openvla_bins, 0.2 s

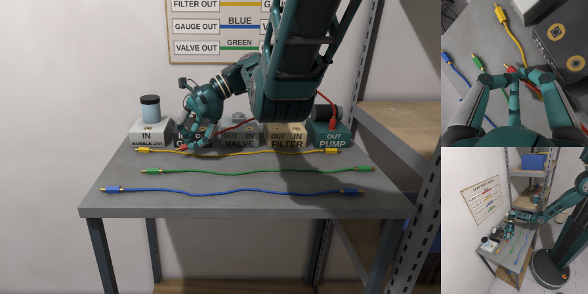R -83 -15 771, -43 78 46, 84 16 53, 1, tips 0 0 146, 11 6 152, -11 6 152. Base. Camera 384, 0 -90 -45

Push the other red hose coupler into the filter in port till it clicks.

130 123 126 139 126 121 0 128 128 128 128 128 128 128 128 128 128 128 128
